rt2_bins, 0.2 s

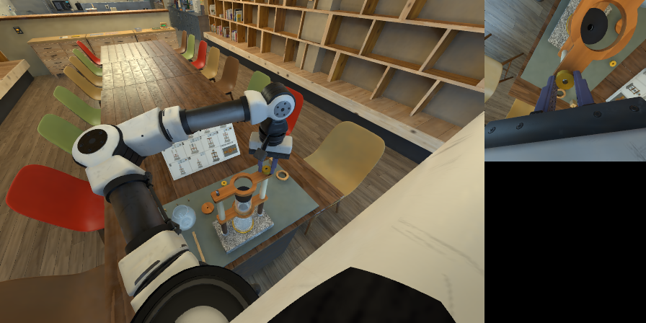R 499 -295 1063, 0 0 -100, 69 72 0, 27. Base. Head -32 46. Camera 239 -42 1464, 59 -37 -72, -53 -85 0

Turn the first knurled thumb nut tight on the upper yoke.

0 128 128 128 128 128 49 210 128 128 128 128 128
